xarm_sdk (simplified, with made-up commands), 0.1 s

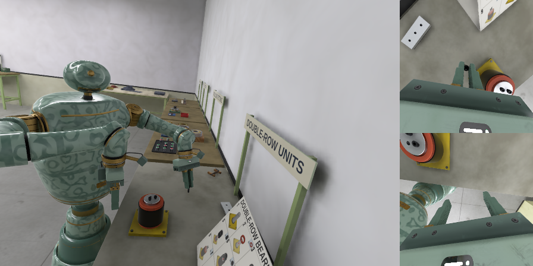R 423 -143 241, 0 0 -100, 84 -54 0, 75. L 513 166 184, 33 -11 -94, -32 -95 -1, 12. Base. Camera 912 -508 667, -47 83 -29, 84 52 13
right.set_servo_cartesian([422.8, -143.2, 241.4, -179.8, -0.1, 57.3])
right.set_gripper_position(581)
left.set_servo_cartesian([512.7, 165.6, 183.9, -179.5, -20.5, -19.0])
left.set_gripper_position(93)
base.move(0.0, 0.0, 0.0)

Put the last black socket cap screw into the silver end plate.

right.set_servo_cartesian([422.8, -143.3, 241.4, -179.8, -0.1, 57.3])
left.set_servo_cartesian([473.8, 127.3, 198.5, -179.6, -19.8, -20.9])
left.set_gripper_position(2)
